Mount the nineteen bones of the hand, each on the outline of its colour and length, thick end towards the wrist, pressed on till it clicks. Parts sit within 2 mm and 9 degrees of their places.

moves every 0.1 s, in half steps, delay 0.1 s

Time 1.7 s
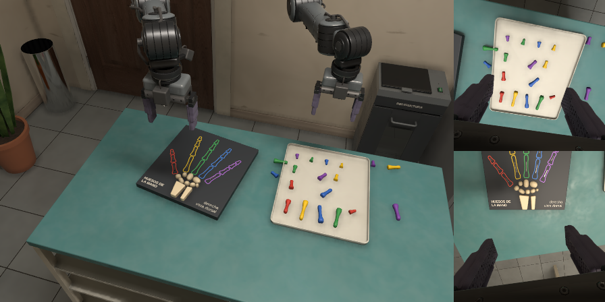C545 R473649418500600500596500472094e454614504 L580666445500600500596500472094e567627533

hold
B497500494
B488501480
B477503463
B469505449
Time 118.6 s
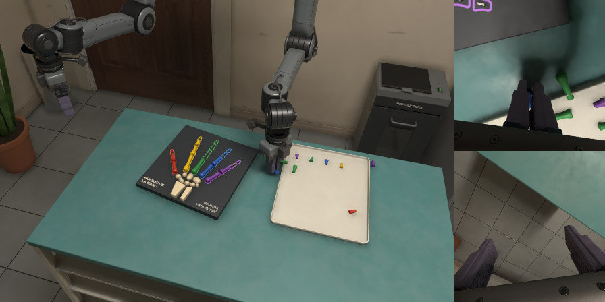C545 R383680475500600500546500411094e432645548 L542718442500600499577501564009e568660527

L482456509500520500500
L467464516501536498500
L452476523503552499500
L441488530502564501500
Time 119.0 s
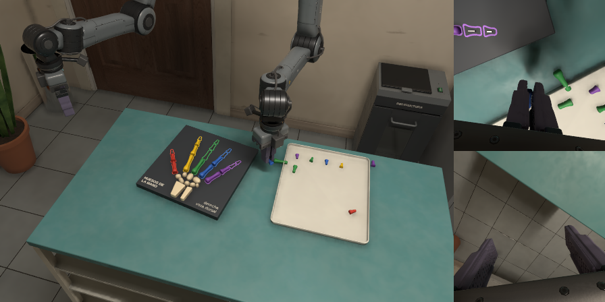C545 R383680475500600500546500411094e432645548 L536710445501600499589500546009e574660526

L431496533499572502500
L429500535499576502500
L431500535502578501500
L431500533502574501500
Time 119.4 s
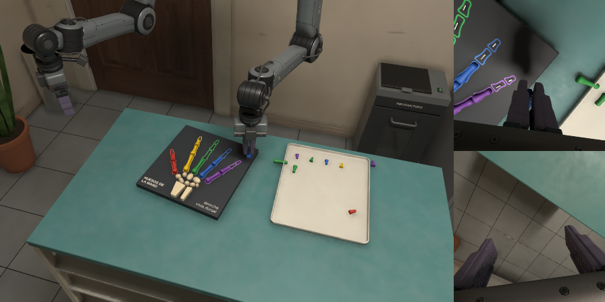C545 R383680475500600500546500411094e432645548 L521709452500600500600500491009e573660527

L436502531500568500500
L449508525499556502500
L462514519499542502500
L476516513500526500500
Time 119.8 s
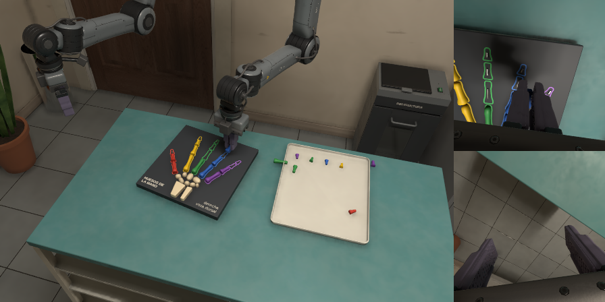C545 R383680475500600500546500411094e432645548 L509710458500600500584500446009e570660526

L490516505500512500500
L497514501
L499508502
hold
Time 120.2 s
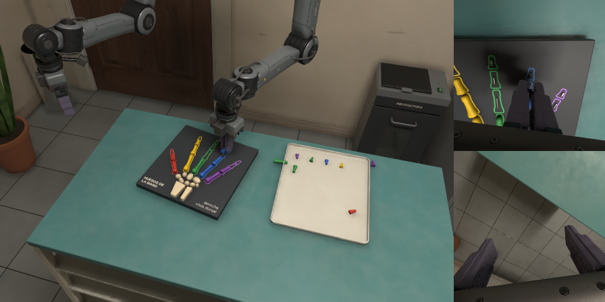C545 R383680475500600500546500411094e432645548 L506713460500600500579500439009e569660526

hold
L500506500
L500512500
L500514500
L500514500
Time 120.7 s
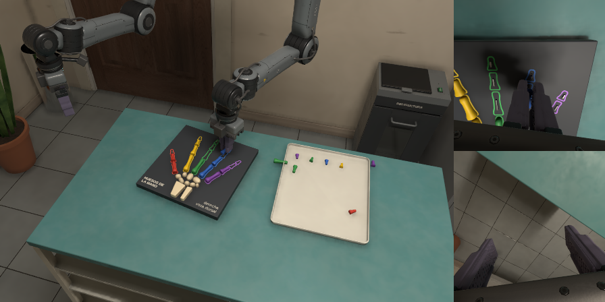C545 R383680475500600500546500411094e432645548 L506715460500600500579500439009e569660526

L500510500
L500508500
L500508500
L502508501
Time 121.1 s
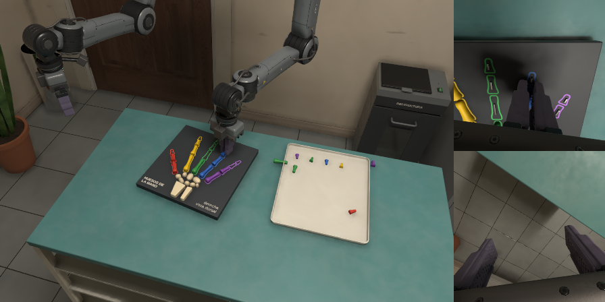C545 R383680475500600500546500411094e432645548 L506717460500600500579500439009e568660526

hold
hold
L501506503
L503512503
L504516506
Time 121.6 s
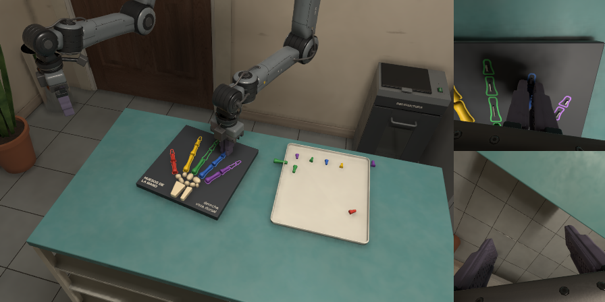C545 R383680475500600500546500411094e432645548 L506718460499600500579500439009e569660526

L506520506
hold
hold
L503512503
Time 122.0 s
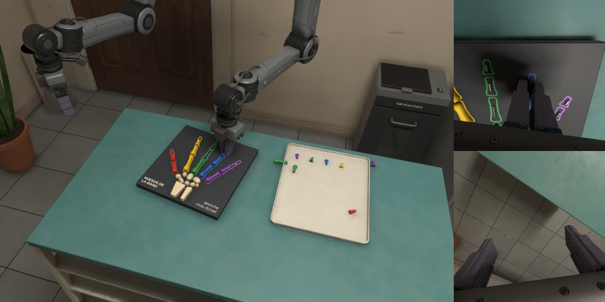C545 R382680475500600500546499411094e432645548 L506718460498600499579500439009e569660527

L502504501503500497510
L500502500503500497508
hold
hold
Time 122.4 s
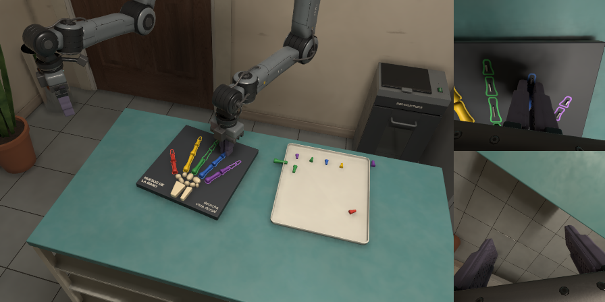C545 R383680475500600500546500411094e432645548 L506718460499600500579500439009e568660526

L500500500500500500500
hold
hold
hold
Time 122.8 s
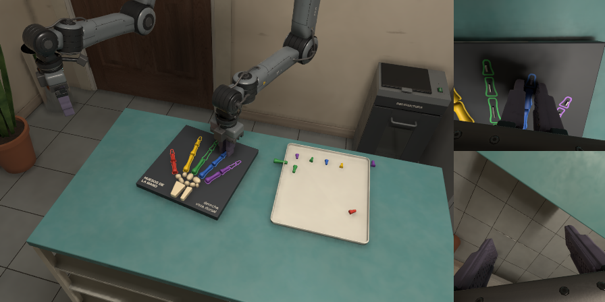C545 R383680475500600500546500411094e432645548 L506718460500600500579500439017e568660526

L500492500
L500484500
L500474500
L503466499500498500510
